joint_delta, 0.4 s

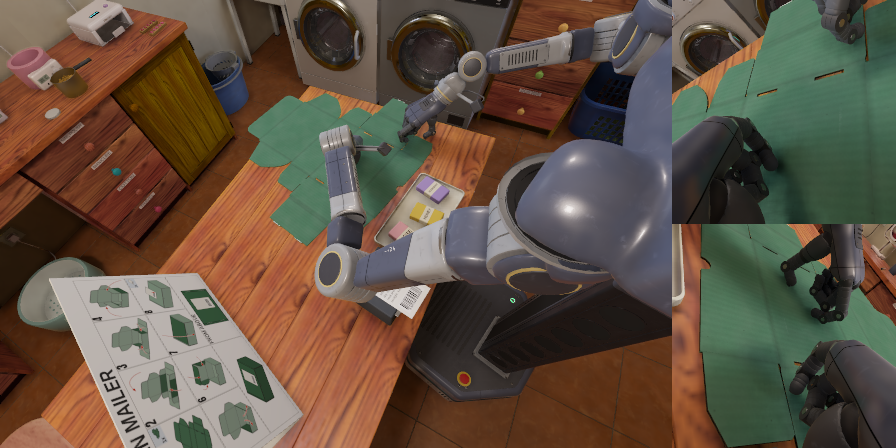R joints 72 60 -109 94 88 -39 -45, 447 -172 820, 7 11 -99, 51 85 13, 31, tips 16 15 107, 16 78 108, 6 44 74, -10 40 66, -22 39 60. L joints 25 49 -77 73 59 -54 -20, 529 6 819, 0 1 -100, -52 86 1, 30, tips 16 -16 107, 16 -77 107, 6 -43 74, -10 -40 66, -21 -39 60. Torso joints 600. Base. Camera 121 453 1550, 39 -31 -87, -75 -65 -10

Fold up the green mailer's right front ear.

R519480500500532512453501t500500500i500500500m500500500r500500500l501500499 L499495498490502507491502t500501500i499497502m500500499r500500499l500500500
